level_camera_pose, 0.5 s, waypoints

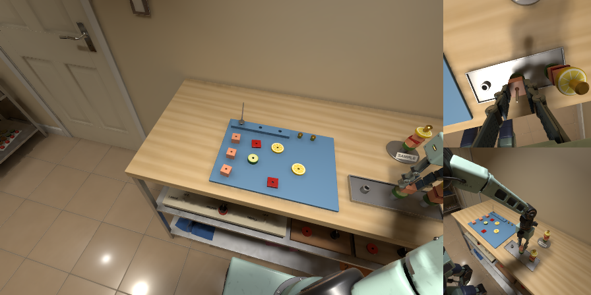R 565 557 312, 0 100 0, 97 0 -26, 30. Base. Camera 659, 0 78 63, 100 0 0
R641639328500600500597500474030 B500500500

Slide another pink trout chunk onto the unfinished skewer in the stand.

R641643328500600500597500474028
